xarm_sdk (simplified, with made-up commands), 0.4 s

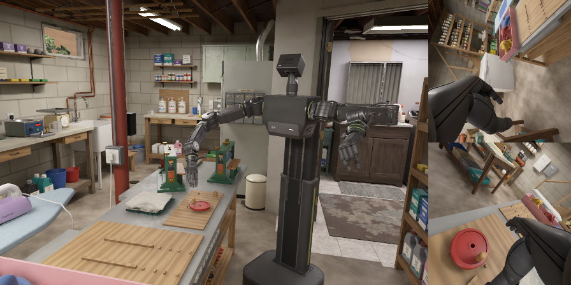R 568 -243 132, 1 3 -100, 65 76 3, 81, tips 13 -30 91, 17 108 91, 3 109 92, -10 110 89, -25 104 72. L 559 535 392, 20 46 -86, -94 33 -4, 17, tips 12 -19 105, 13 -60 105, 5 -37 62, -8 -34 55, -18 -33 50. Base. Camera 1587 863 667, -71 -68 -20, -69 72 2
right.set_servo_cartesian([568.4, -242.9, 131.7, 178.3, -0.7, 139.8])
right.set_gripper_position(850)
right.move_thumb(12.8, -29.6, 90.9)
right.move_index(17.5, 108.3, 91.2)
right.move_middle(3.3, 108.5, 92.2)
right.move_ring(-10.2, 109.6, 88.9)
right.move_little(-25.3, 103.9, 71.5)
left.set_servo_cartesian([559.1, 534.5, 392.1, -177.1, 30.1, -108.1])
left.set_gripper_position(175)
left.move_thumb(12.3, -19.0, 104.9)
left.move_index(12.7, -59.9, 105.3)
left.move_middle(5.5, -36.7, 62.1)
left.move_ring(-8.0, -34.1, 55.0)
left.move_little(-18.0, -32.9, 49.8)
base.move(0.0, 0.0, 0.0)

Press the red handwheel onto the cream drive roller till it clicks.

right.set_servo_cartesian([573.0, -196.4, 71.7, 180.3, -0.3, 147.1])
right.move_thumb(12.7, -29.3, 90.3)
right.move_index(17.4, 108.4, 91.1)
right.move_middle(3.2, 108.3, 92.1)
right.move_ring(-10.2, 109.4, 89.0)
right.move_little(-25.5, 103.7, 71.5)
left.set_servo_cartesian([559.2, 535.1, 391.8, -177.1, 30.1, -108.1])
left.set_gripper_position(174)
left.move_thumb(12.1, -18.9, 104.9)
left.move_index(12.7, -59.5, 105.3)
left.move_middle(5.4, -36.8, 61.4)
left.move_little(-17.7, -32.9, 49.2)
